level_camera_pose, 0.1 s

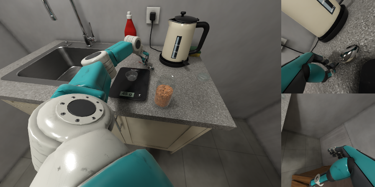R 381 124 -59, 0 100 0, 84 0 54, 63, tips 10 -8 81, 14 69 82, 3 70 83, -8 70 80, -19 69 68. L 26 309 500, 3 100 5, -63 5 -77, 1, tips 9 -26 82, 15 -36 83, 4 -37 81, -7 -27 40, -14 -27 36. Head 54 49. Camera 325, 0 76 65, 100 0 0
R595531235500600500584500554063t500500500i500500500m500500500r500500500l500500500 L506577375503600505437505423001t500500500i500500500m500500500r500500500l500500500 E500500

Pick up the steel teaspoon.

L513577371504600501440504420000t501498499i500502499
